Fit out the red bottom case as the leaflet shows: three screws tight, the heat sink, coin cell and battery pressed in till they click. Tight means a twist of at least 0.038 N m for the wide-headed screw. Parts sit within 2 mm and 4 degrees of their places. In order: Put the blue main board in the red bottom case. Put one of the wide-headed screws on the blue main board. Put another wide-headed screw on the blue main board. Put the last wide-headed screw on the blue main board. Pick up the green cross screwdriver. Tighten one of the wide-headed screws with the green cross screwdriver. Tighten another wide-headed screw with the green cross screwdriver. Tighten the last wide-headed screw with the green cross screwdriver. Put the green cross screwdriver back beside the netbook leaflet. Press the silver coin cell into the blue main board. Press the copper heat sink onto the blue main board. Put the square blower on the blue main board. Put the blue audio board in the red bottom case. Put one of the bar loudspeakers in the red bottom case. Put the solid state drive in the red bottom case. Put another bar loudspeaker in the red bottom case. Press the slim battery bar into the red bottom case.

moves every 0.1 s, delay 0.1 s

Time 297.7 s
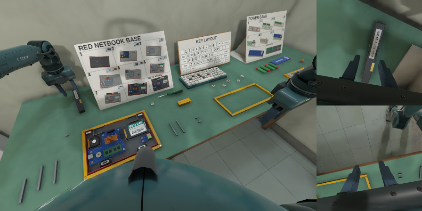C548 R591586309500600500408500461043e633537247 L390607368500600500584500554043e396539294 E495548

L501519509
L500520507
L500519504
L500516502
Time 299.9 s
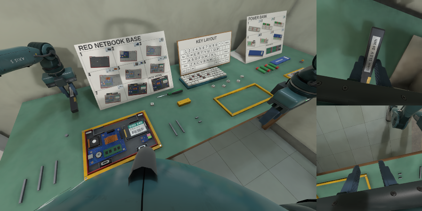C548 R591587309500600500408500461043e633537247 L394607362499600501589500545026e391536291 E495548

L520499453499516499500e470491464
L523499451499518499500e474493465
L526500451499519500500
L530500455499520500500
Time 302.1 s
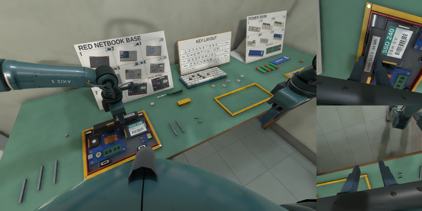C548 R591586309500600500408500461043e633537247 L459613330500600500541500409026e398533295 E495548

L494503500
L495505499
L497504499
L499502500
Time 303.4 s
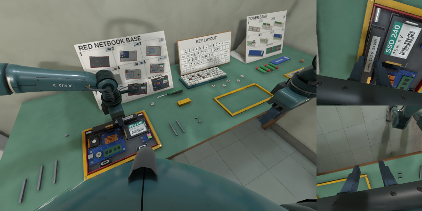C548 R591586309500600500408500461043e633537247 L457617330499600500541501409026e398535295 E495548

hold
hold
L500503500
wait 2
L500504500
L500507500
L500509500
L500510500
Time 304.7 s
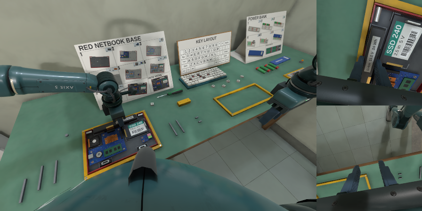C548 R591586309500600500408500461043e633537248 L457618330499600500541501409026e398536296 E495548

hold
L500502501
L500503500500500499510
L500504500500500500504
L500502499500500500500
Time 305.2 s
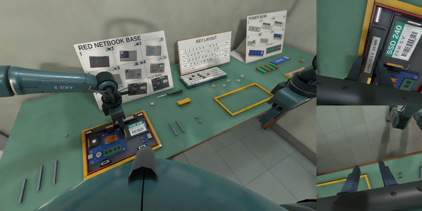C549 R591586309500600500408500461043e633537247 L457618330500600500541500409035e398536295 E495548

hold
hold
hold
hold
L499493500
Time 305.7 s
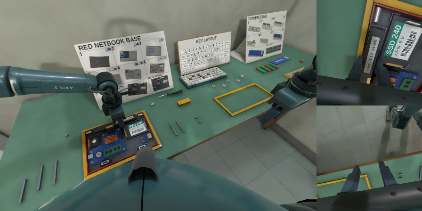C548 R591586309500600500408500461043e633537247 L457619330500600500541500409030e398536296 E495548

L497482499
L489472494
R500500500 L478469488500500500531
L465473480
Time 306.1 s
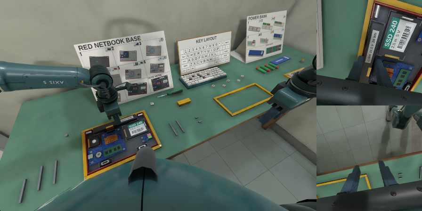C549 R591586309500600500408500461043e633537247 L454610328500600500541500409030e395533293 E495548

L455479474
L451482471
L450483471500500501500e465497449
L450482471e469499445
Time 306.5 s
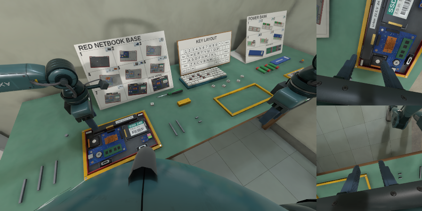C548 R591586309500600500408500461043e633537247 L435601317500600500541500409060e379529276 E495548

L450482471e473505442
L450482471e478511440
L450482471e485514442
L453483473
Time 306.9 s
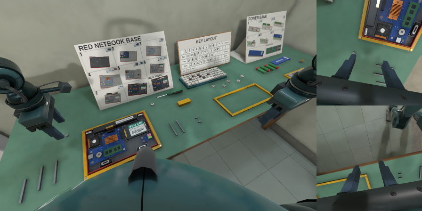C548 R591587309500600500408500461043e633537247 L414593305500600501541501409061e367531251 E495548

L458485476
L468489481
L479493488
L489496494
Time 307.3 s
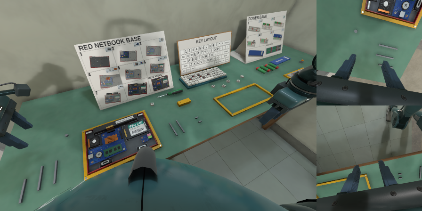C548 R591586309500600500408500461043e633537247 L398587296500600501541501409061e364538231 E495548

hold
hold
hold
hold
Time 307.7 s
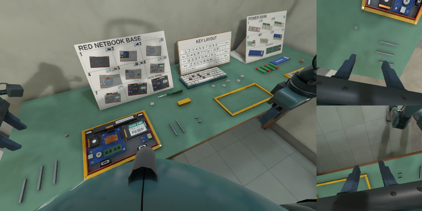C548 R591586309500600500408500461043e633537247 L397586295499600501541501409061e364539228 E495548

hold
hold
hold
hold
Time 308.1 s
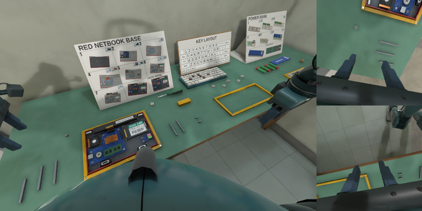C548 R591586309500600500408500461043e633537247 L397587295499600500541501409061e364539228 E495548

hold
hold
hold
hold
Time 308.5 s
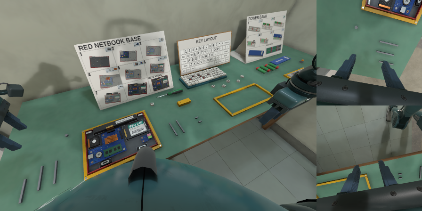C548 R591586309500600500408500461043e633537247 L397587295499600500541501409061e364539228 E495548

done
